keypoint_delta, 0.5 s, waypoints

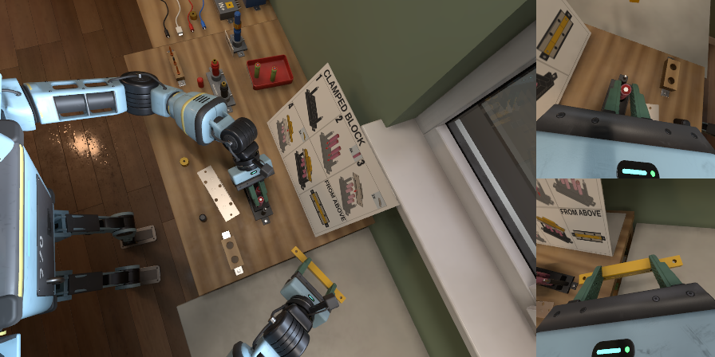R 216 776 -27, 53 66 53, 70 0 -71, 79. L 65 818 180, 32 72 -61, -89 0 -46, 17. Base. Camera 919, 10 95 28, 99 -11 0

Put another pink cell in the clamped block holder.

R500500501507500492492500506 L497510501516501508486501492 B500500500
